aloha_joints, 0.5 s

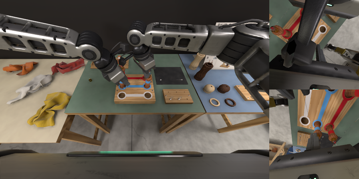R joints 87 15 -91 91 81 -102 -43, 437 -61 151, 3 -26 -97, 88 47 -10, 0. L joints 104 38 -111 122 86 -50 23, 383 40 165, 16 -39 -91, -89 -46 5, 14. Torso joints 476. Base. Head 0 55. Camera 112 0 489, 57 0 -82, 0 -100 0
[1.810, 0.670, -1.930, 2.131, 1.497, -0.874, 0.397, 0.13, 1.512, 0.270, -1.586, 1.594, 1.418, -1.785, -0.757, 0.00, 0.476, 0.000, 0.000, 0.000, 0.000, 0.959]

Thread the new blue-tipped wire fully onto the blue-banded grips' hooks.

[1.722, 0.668, -1.951, 2.082, 1.478, -0.811, 0.329, 0.13, 1.512, 0.270, -1.587, 1.595, 1.419, -1.785, -0.757, 0.00, 0.476, 0.000, 0.000, 0.000, 0.000, 0.958]
